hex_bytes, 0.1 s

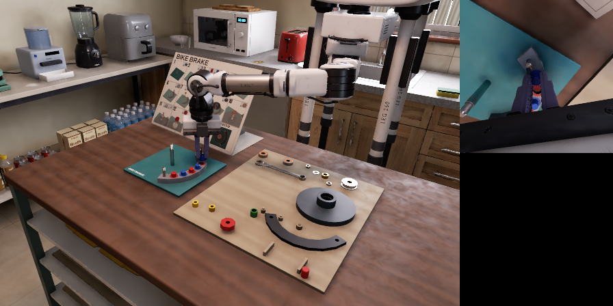R -74 488 922, 0 100 0, 99 0 12, 13. Base. Camera 536, 1 46 89, 100 -2 0

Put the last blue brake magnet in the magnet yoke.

800800811800800800FF8800800800
